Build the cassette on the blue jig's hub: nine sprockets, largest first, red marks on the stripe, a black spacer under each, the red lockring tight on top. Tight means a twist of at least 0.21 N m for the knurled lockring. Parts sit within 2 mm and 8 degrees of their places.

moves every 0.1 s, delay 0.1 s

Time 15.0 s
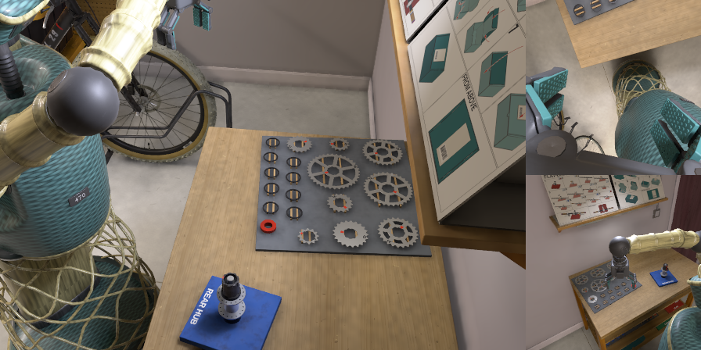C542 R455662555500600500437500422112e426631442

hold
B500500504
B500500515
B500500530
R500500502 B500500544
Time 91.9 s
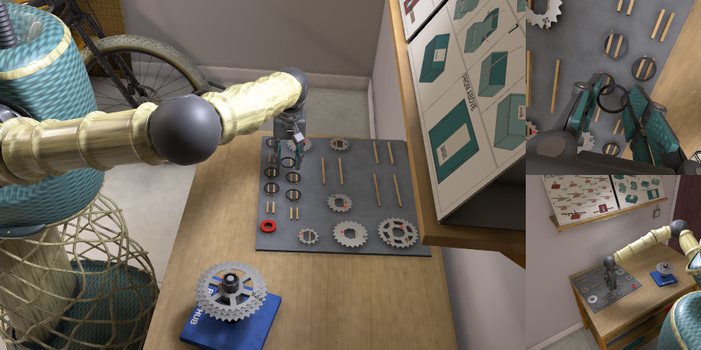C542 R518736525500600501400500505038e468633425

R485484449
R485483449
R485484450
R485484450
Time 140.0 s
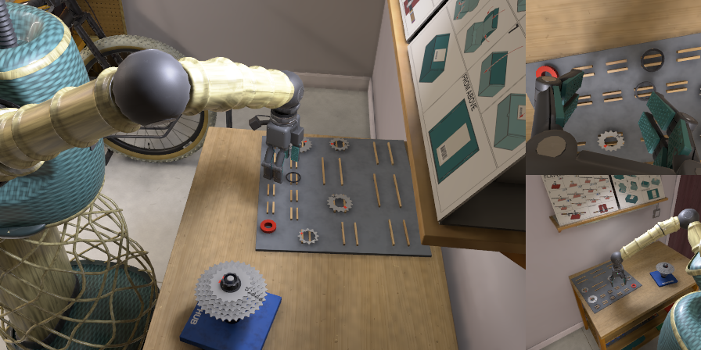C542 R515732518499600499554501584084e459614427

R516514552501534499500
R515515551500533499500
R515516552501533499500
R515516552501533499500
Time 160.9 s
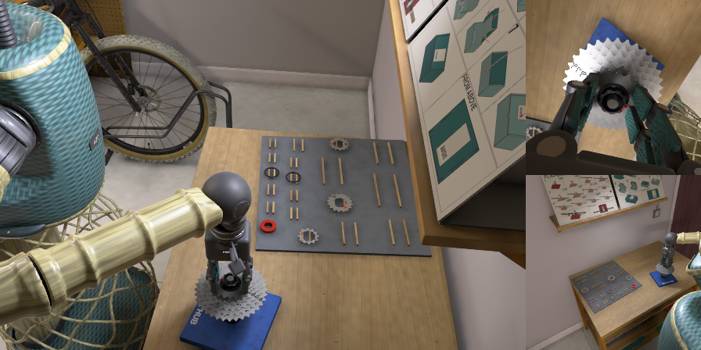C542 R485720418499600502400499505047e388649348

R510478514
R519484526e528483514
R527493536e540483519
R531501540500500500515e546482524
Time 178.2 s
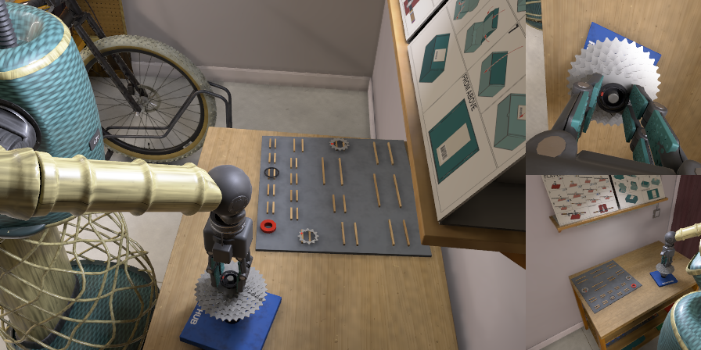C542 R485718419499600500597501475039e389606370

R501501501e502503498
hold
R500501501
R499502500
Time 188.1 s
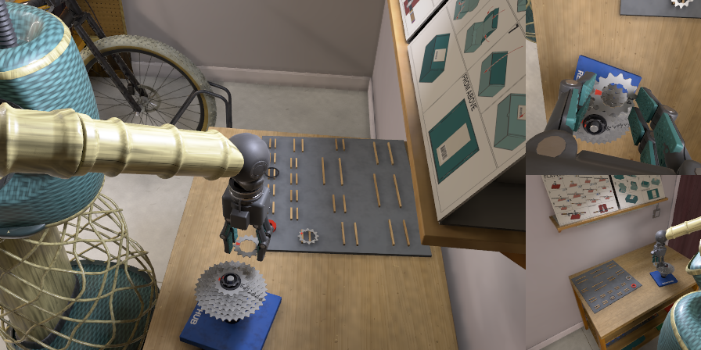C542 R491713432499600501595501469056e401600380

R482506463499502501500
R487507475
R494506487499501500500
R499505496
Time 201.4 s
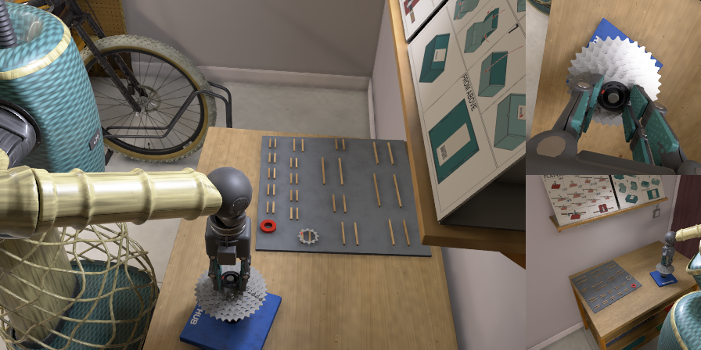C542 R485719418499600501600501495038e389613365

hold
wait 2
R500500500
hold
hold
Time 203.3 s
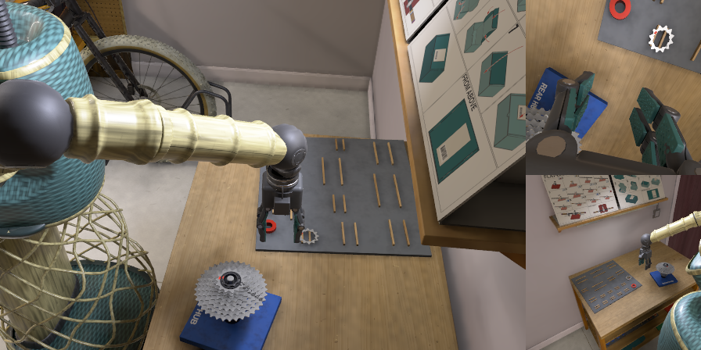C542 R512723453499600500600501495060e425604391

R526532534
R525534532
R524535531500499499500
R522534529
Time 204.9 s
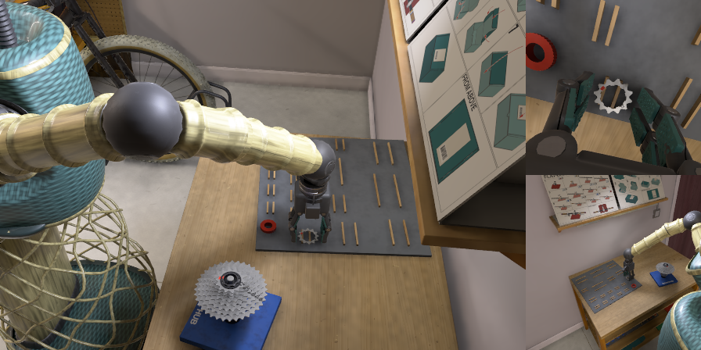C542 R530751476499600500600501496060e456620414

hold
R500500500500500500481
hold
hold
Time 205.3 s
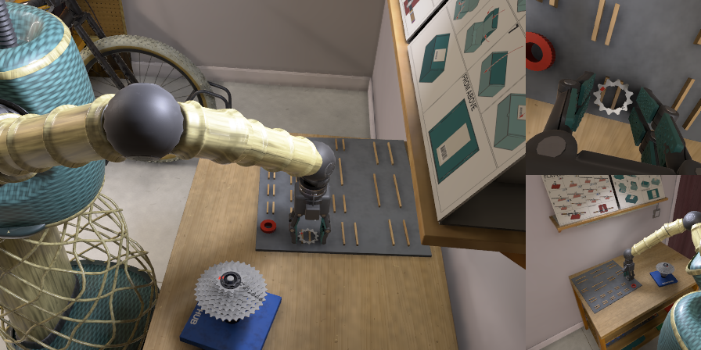C542 R530751476499600500600501496051e457620414

hold
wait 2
R498488499500500500490
R495476495
R489466487500498500500
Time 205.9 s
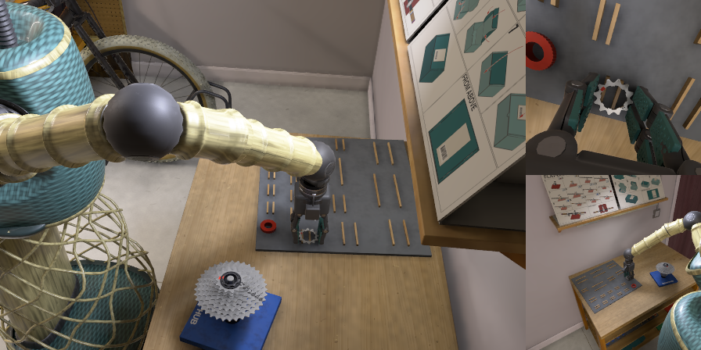C542 R529750476499600500600501496048e456619414

R483461479500497500500
R480462474500497501500
R477465471500497501500
R475468469500496501500
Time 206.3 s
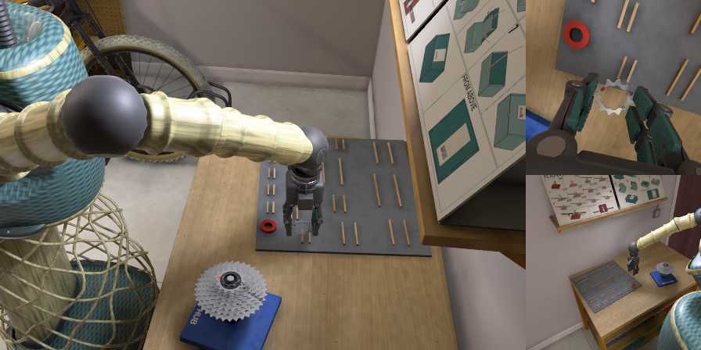C542 R523734468500600501600500499048e444611405

R474469467500496501500
R474471465499496501500
R473474465499496500500
R471478464500496501500
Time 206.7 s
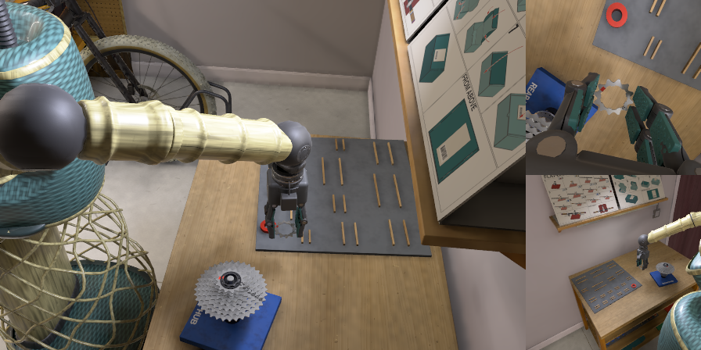C542 R512721453500600501600500505048e426606391

R470482462500496501500
R469489460499496501500
R468496459499497501500e457513467
R469501460500497501500
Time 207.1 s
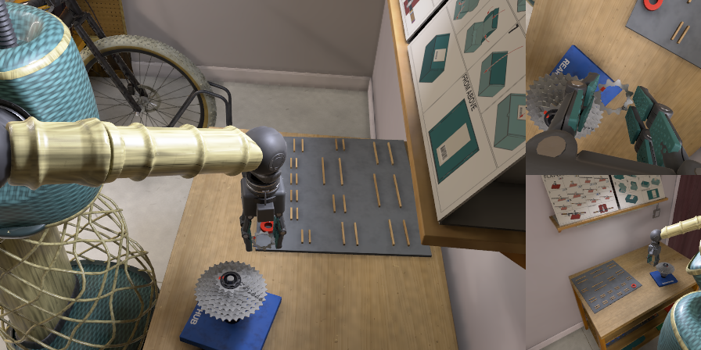C542 R499713437500600501599500511048e407606377

R470505461500496501500
R476507469499497501500
R484507479499498500500
R493507491
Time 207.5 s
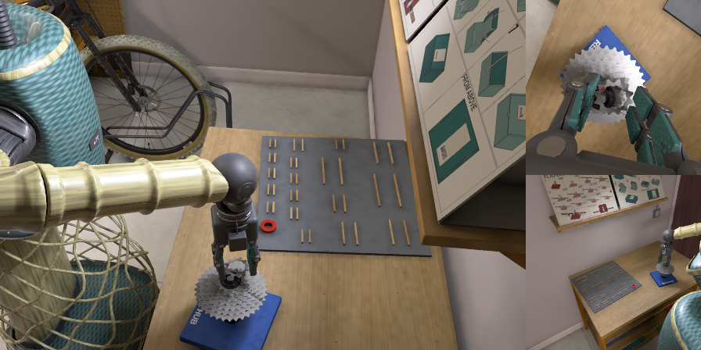C542 R487714422500600502599500516048e390614364

R498506497
hold
hold
hold
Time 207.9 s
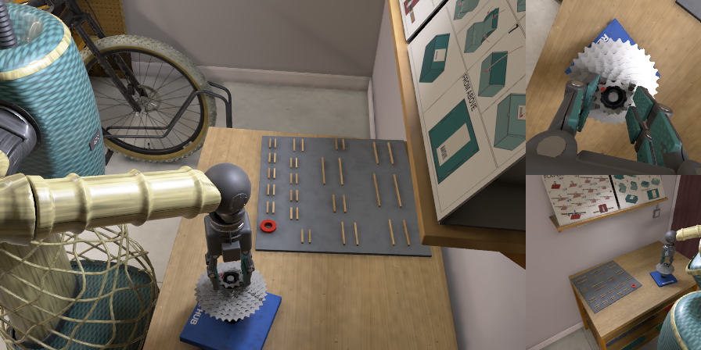C542 R485717419499600501599500517048e387616363

R500502501
R500505501
R500504500500500501500
R500501499
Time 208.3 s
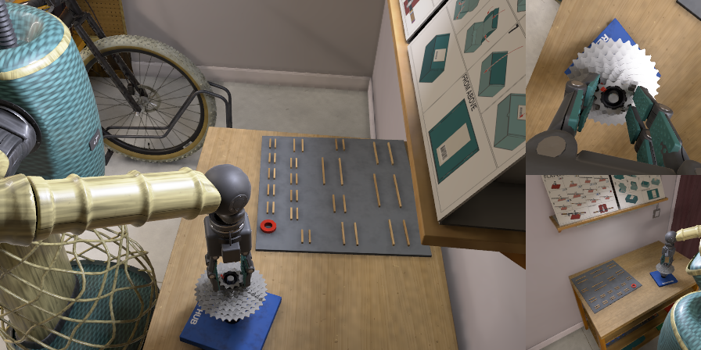C542 R485718419499600501599500517048e388616363

R501500501
R500500502
hold
R499500500
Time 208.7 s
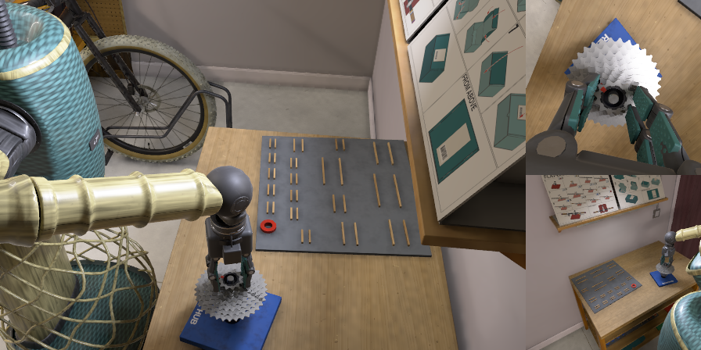C542 R485718419498600501599501517048e388616363

hold
R501500500
R501500501500502500500
R500500501500504500500
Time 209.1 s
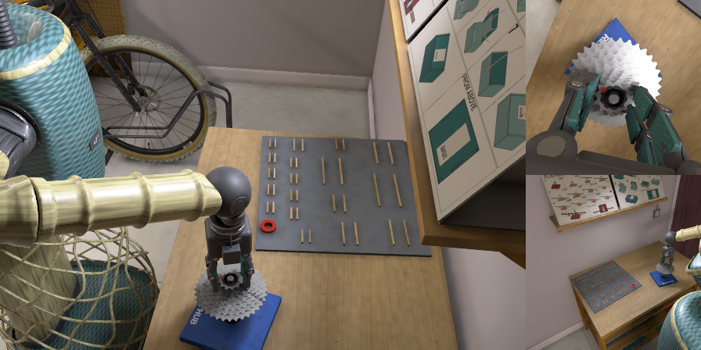C542 R485718419499600501599501517048e388616363

hold
hold
R500500501500501500510
R500500501500501500509
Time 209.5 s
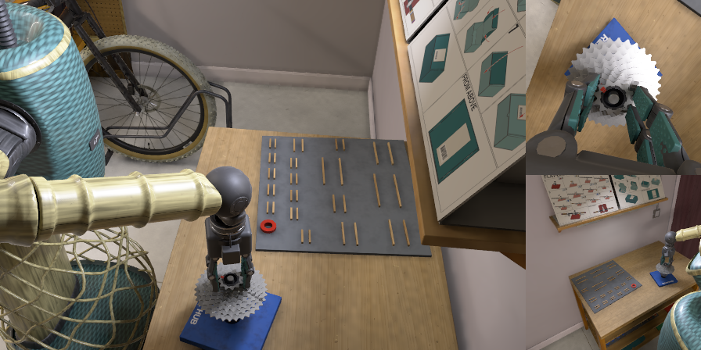C542 R485718419499600501599501514048e388616363

hold
hold
hold
hold
R501490503500499500500
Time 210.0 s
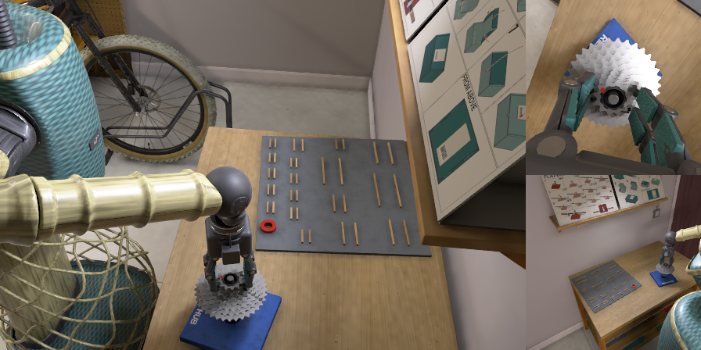C542 R485719419499600501599501513057e388616363

R502482508500496500500
R506482522499490500500
R510489535499483500490
R514497544500478500500
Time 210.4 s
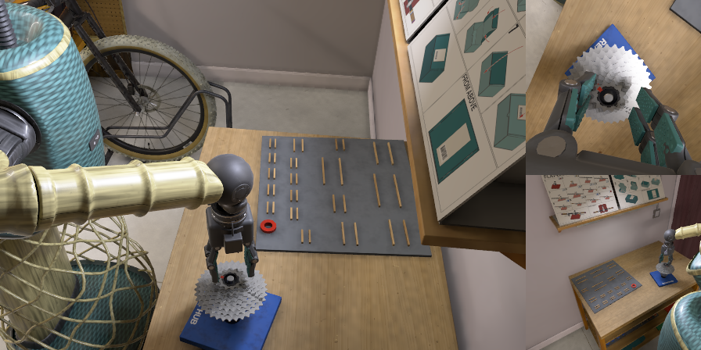C542 R486713423499600501598501521057e390613365

R514504547500475500500
R514510547500473500500
R514514548501473500500e541504518
R514519546501473500500
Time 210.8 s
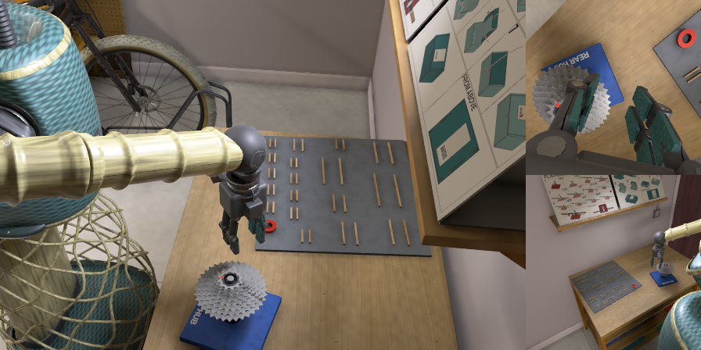C542 R492714442499600500584501554047e405609374

R513524543501473499500
R512528542501473499500
R511530540501473500500
R511533538501473500500
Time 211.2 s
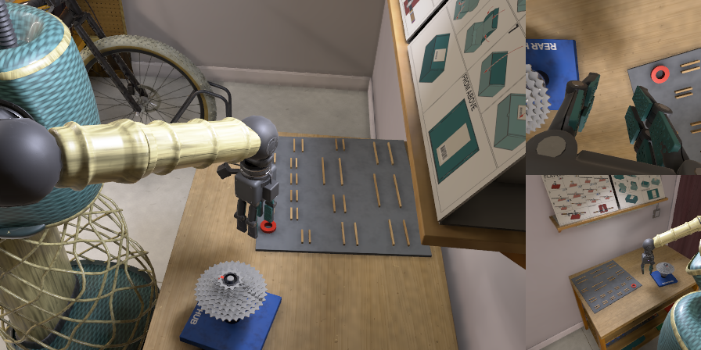C542 R498724461499600500556501583047e424612383

R511534536501473499500
R511535534500473499500
R510534533501474499500
R507529526501479500500
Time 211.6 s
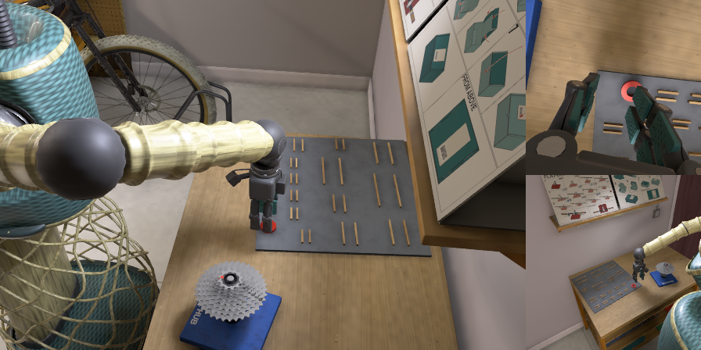C542 R502738477499600500518500598047e441620394

R505521516501485500500
R502511507500492499500
R500504502500497499500
hold
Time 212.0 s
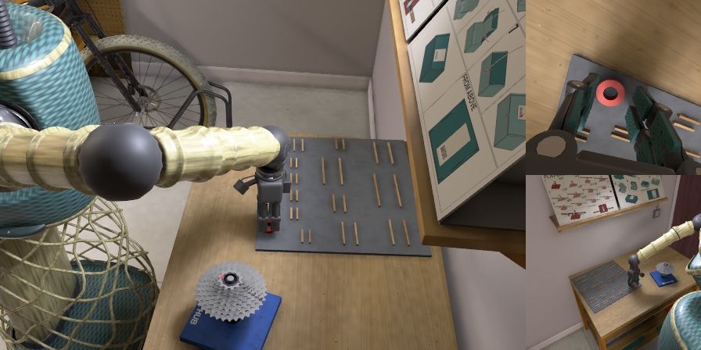C542 R505747485499600500495500600047e450626399

hold
hold
hold
R500499499
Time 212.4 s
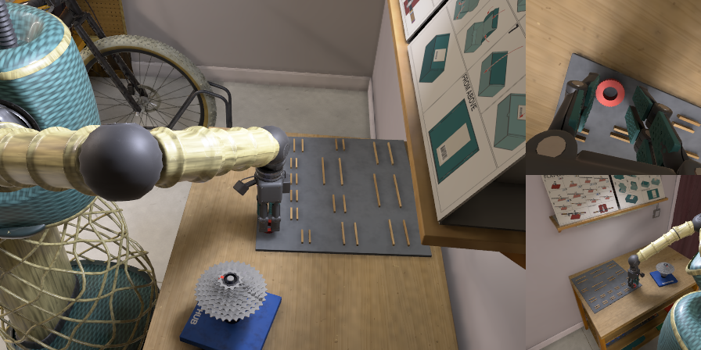C542 R505747485499600500494500600047e450626399

hold
hold
hold
R500504499
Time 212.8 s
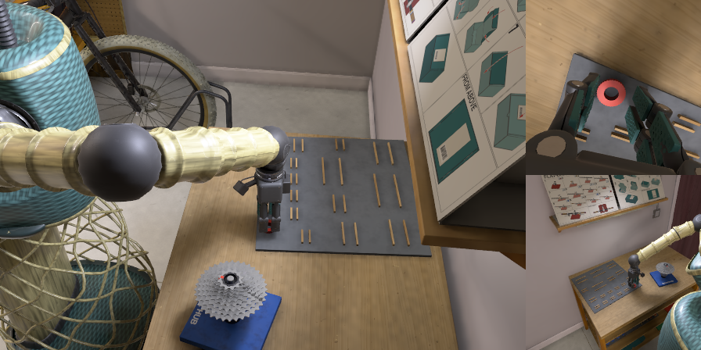C542 R505747485499600500494500600047e450626399

R500507497
R500508498
R500507500
R500505501
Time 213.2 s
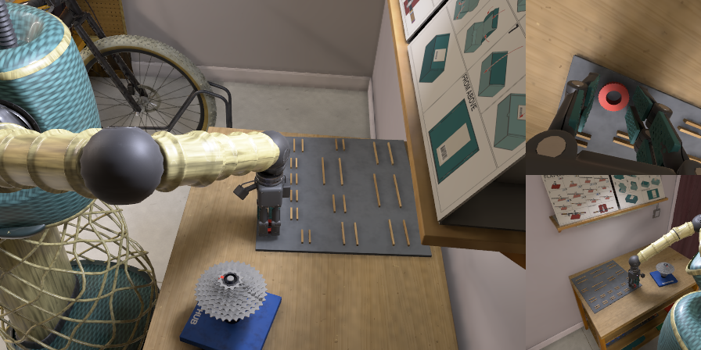C542 R505750484499600500494500600047e450627398

hold
hold
R500499500500500500484
hold
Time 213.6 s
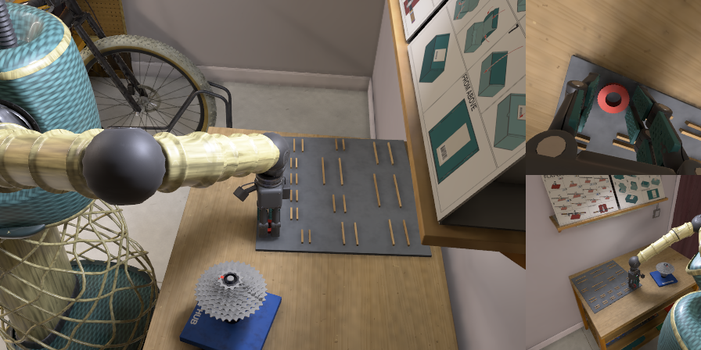C542 R505751484499600500494500600047e451628399

hold
hold
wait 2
R499488499500499500490
R498476497500497500500
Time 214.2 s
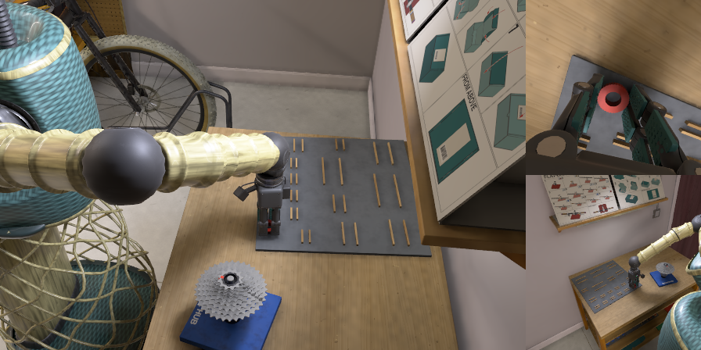C542 R505751484499600500494500600037e451628399

R496465489500491500500
R493460480500485500500
R492459472500478500500
R490462468500474501500
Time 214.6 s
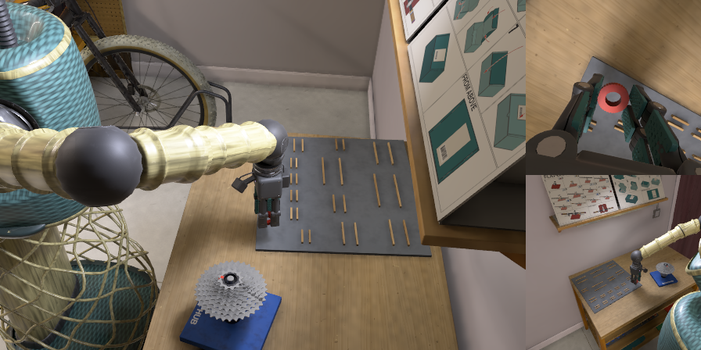C542 R503737479500600501481499598037e442623392

R489465465499472501500
R489467463499471500500
R488470461499471500500e464510466
R487473459499471501500
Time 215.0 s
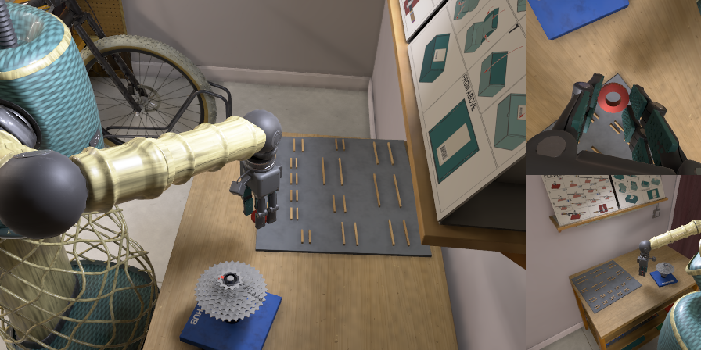C542 R499722464500600501443499582037e426623377

R487478457500471501500
R487482455500471501500
R486489453499472501500
R485496452499472501500
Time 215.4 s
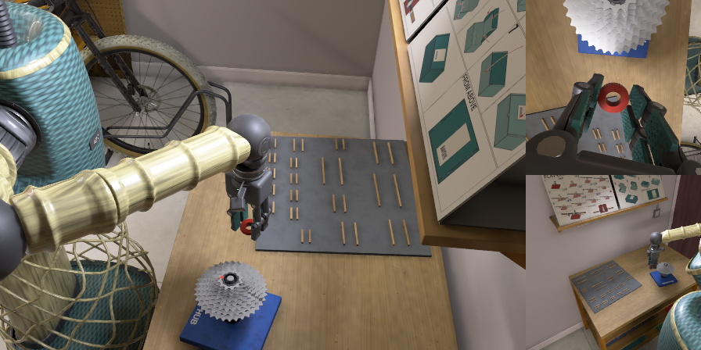C542 R493711446500600502413499550037e409630363

R485502452499471501500
R486505455499473500500
R489507464499478500500
R493508475499483501500
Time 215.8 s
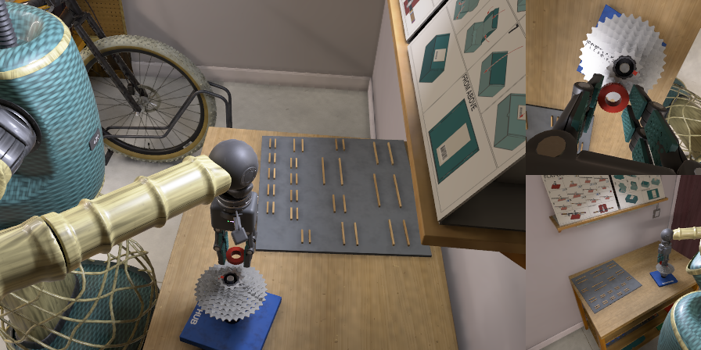C542 R487711425499600501401499510037e392640352

R497507488499490501500
R500506497
hold
R500501501
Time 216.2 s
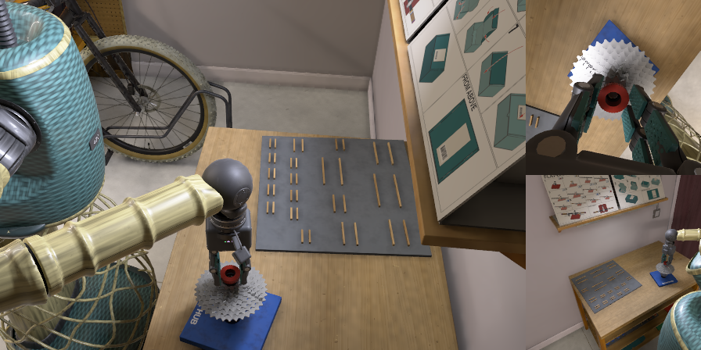C542 R485714418499600501400499494037e388645349

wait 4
R500499501
hold
hold
hold
R500501501
R500502501
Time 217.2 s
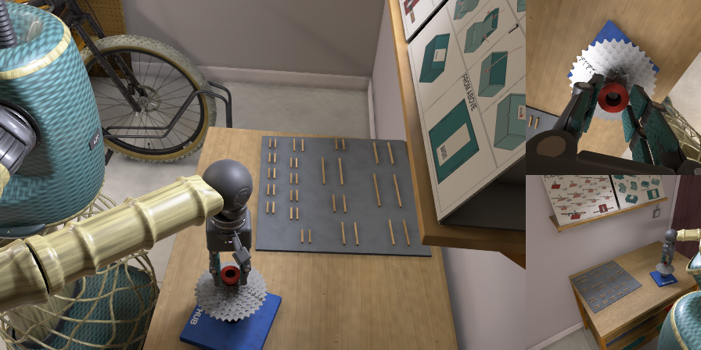C542 R485714418499600501400499494037e388645349

R500503501
R500503501
hold
R500500501
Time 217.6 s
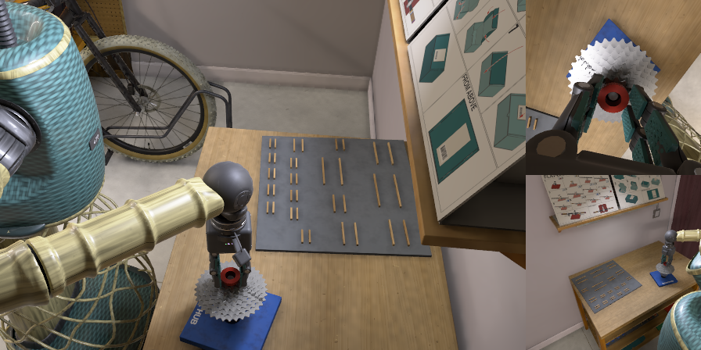C542 R485716419499600501400499494037e388645349

hold
hold
R500500501500520500500e500502500
R499500501500539500500
R499500501500547500500
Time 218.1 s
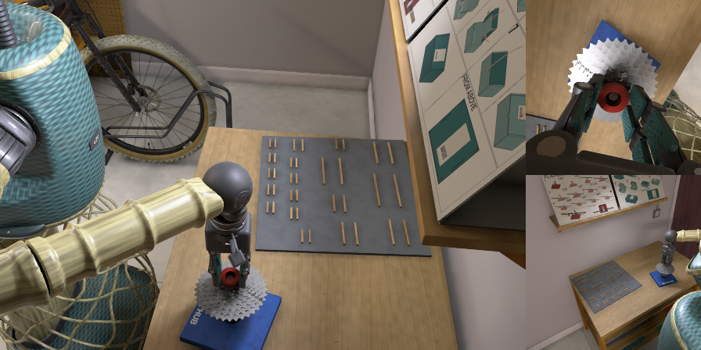C542 R485716419499600501401498514037e388645349

R499500501500550500500
R500500501500551500500
R500500501499551500500
R500500501499551500500e501495502
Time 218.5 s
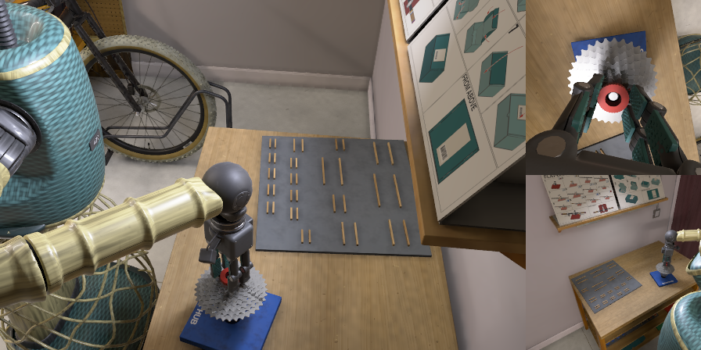C542 R485716419499600501438498578037e388643350

R500500501500551500500
R500500501500551500500
R500500501499551500500
R500500501499552500500
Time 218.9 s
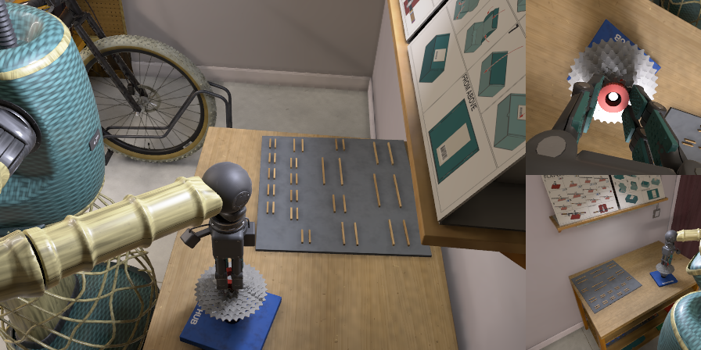C542 R485716419499600501510499600037e388640351

R500499501499551500500
R500499501499551500500e500492503
R500499501499551500500
R500499501499551501500
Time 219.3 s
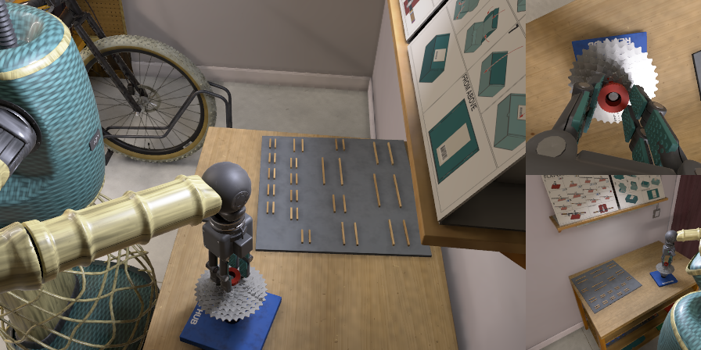C542 R485716419499600501570500571037e387636352

R500499501499551501500
R500499501499551501500
R500499501500549501500e501490504
R500499500500535501500
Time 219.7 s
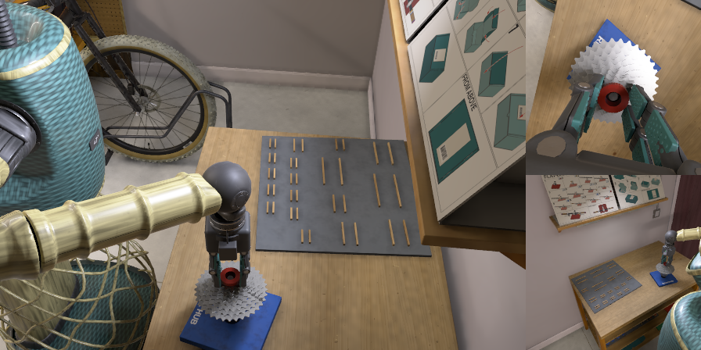C542 R485716419499600501600501493037e387631354

R500499500500519501500
R500499501500508501500
hold
hold
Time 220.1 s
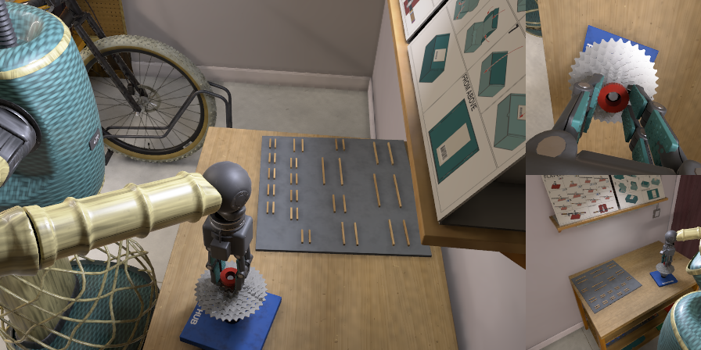C542 R485716419499600500594501467037e387629355

R500499501500500501512
hold
hold
R499500500
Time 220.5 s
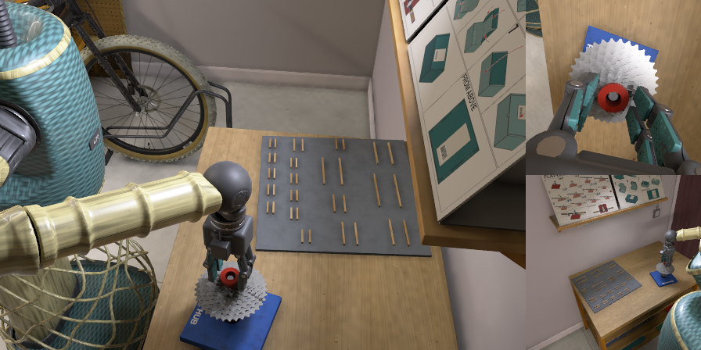C542 R485716419499600501594501467049e387629355

R499500500500498500500
R500500500500480500500
R501500501500459500500
R500501501500450500500
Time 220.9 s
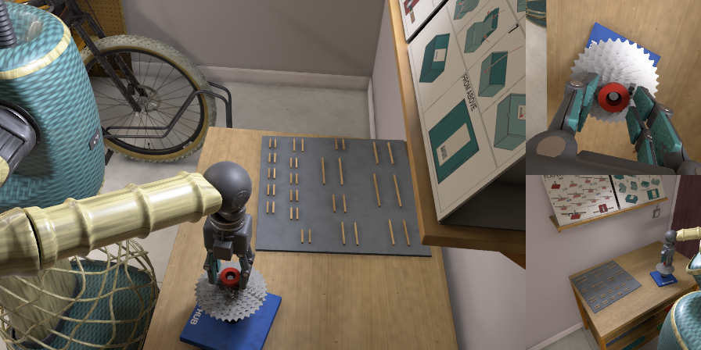C542 R485716419499600501599501488049e387630355

R500500501500450500500e500514494
R500500500500450500500
R500500500500449500500
R500500501500450500500
